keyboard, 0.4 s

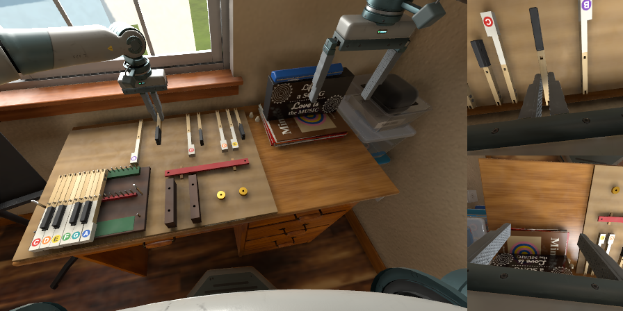R 269 297 420, 0 100 0, -100 0 -8, 128. L -273 476 540, 0 100 1, -98 0 -18, 12. Base. Camera 578, 0 79 61, 100 0 0

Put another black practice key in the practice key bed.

R> a1 L> a39 r14 s80 x4
